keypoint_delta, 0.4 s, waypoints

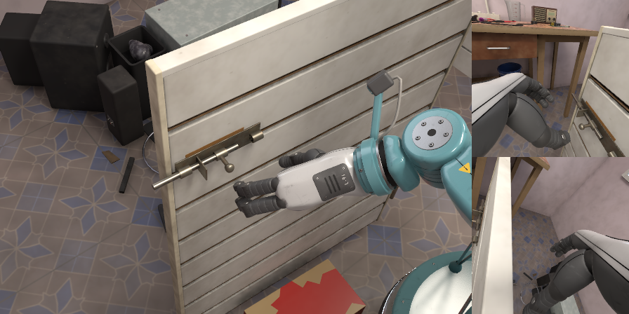R 122 467 697, 0 100 0, -99 0 12, 96, tips 15 -12 123, 21 106 124, 4 106 125. L 61 576 411, -45 71 55, 78 0 63, 58, tips 15 -10 124, 21 -84 125, 4 -83 125. Camera 1397, 3 79 61, 100 -4 0

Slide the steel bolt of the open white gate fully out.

R500500500 L501498498497500498504500503t500500500i500500500m500500500
